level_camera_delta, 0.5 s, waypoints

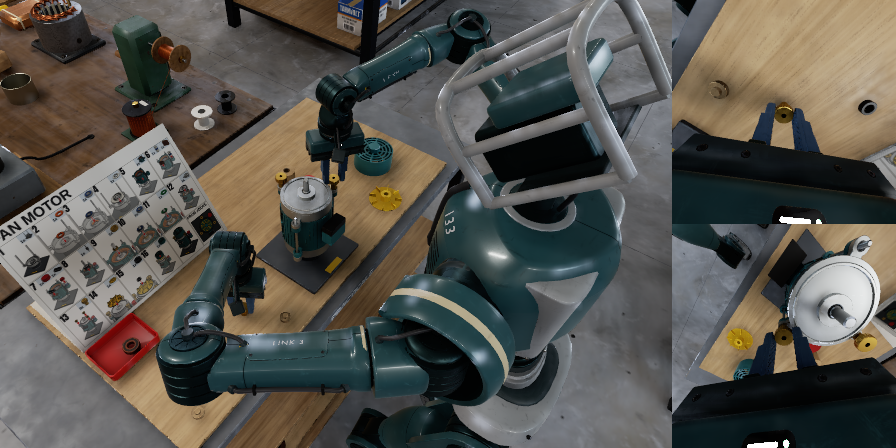R 14 747 777, 0 100 0, -95 0 -30, 24. L -179 936 562, -1 100 0, -100 -1 5, 25. Base. Camera 979, 2 76 65, 100 -3 0

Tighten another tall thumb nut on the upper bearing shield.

R499500499500510500476 L500500500500500500475 B500500500
